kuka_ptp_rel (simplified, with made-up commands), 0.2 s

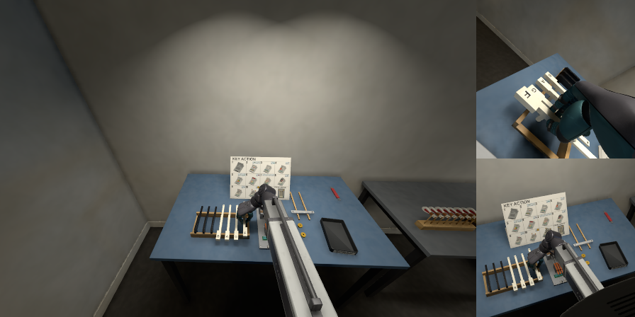R joints -5 82 89 37 -85 -96, 583 154 93, -1 0 -100, -10 99 0, 9, tips 16 36 122, 23 61 122, 6 59 123, -8 30 75, -16 29 66. Torso joints 693. Base. Camera 43 174 872, 83 2 -56, 3 -100 0

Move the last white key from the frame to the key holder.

PTP_REL {A1 0.01, A2 -1.31, A3 2.3, A4 0.08, A5 1.03, A6 -0.80}
GRIP(0.0)
